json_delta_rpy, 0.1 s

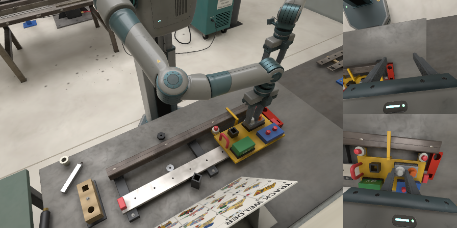R 580 117 109, 0 0 -100, 10 100 0, 31. L 424 361 179, 0 0 -100, 5 100 0, 90. Base. Camera 926 -448 835, -58 30 -76, 51 86 -5

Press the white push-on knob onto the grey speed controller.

{"right": {"position": {"x": -0.3, "y": -0.2, "z": 0.6}}}
